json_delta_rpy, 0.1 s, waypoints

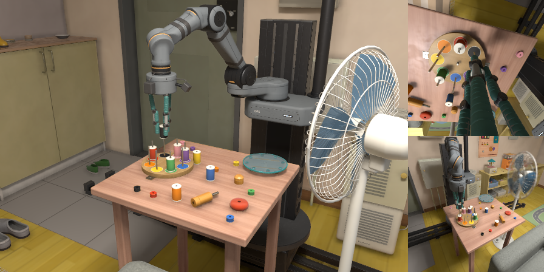R 567 -214 114, 0 0 -100, -56 -83 0, 27. Base. Camera 1534 492 550, -81 -46 -36, -49 87 0

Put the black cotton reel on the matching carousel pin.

{"arm": {"position": {"x": -0.4, "y": 0.5, "z": -19.3}, "rotation": {"roll": 0.1, "pitch": -0.1, "yaw": 0.0}, "grip": 0.17}, "base": {"forward": 0.0, "left": 0.3, "turn_left": 0.0}}
